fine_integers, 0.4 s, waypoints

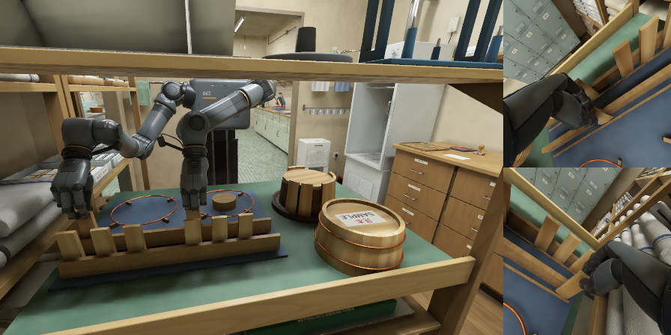R 649 -409 928, 4 -1 -100, 100 1 4, 6, tips 17 36 123, 24 58 124, 6 58 124, -13 42 56. L 659 -141 922, -24 0 -97, -97 0 24, 5, tips 18 -26 126, 24 -48 120, 6 -48 118, -13 -40 67. Base. Camera 1246 -103 1227, -93 21 -32, 21 98 1
64870,-40945,92824,21912,22018,342,565,1679,3570,12295,2448,5794,12441,560,5777,12430,-1348,4199,5637,65943,-14086,92230,20869,-20944,-2516,524,1756,-2592,12569,2364,-4776,12016,560,-4756,11828,-1309,-4006,6650,0,0,0

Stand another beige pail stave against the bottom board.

63930,-38617,98014,21477,22549,339,0,1979,4970,11895,2351,5023,12157,560,5159,12145,-1348,4299,5637,65315,-13703,96636,17840,-23858,-2874,0,1966,-4206,12299,2365,-4580,11917,560,-4743,11723,-1322,-4004,6661,9,0,-6
